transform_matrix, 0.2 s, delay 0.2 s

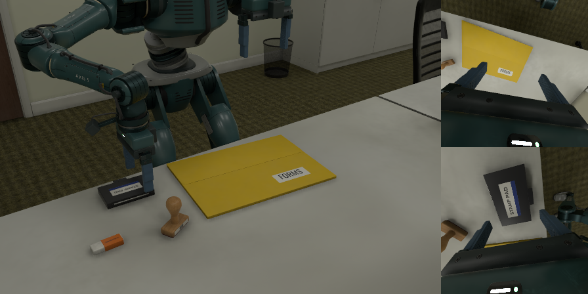R 477 -387 43, 0 0 -100, -100 5 0, 101. L 479 -39 279, 0 0 -100, 0 100 0, 110. Camera 1288 -694 584, -73 48 -49, 55 84 0
right matrix: -0.045 -0.999 -0.001 0.477 -0.999 0.045 0.000 -0.387 0.001 0.001 -1.000 0.043; gripper: 0.101
left matrix: -1.000 -0.001 0.000 0.479 -0.001 1.000 0.000 -0.039 0.000 0.000 -1.000 0.279; gripper: 0.110

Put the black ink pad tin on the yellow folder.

right matrix: -0.054 -0.999 -0.001 0.476 -0.999 0.054 0.000 -0.392 0.000 0.001 -1.000 0.017; gripper: 0.093
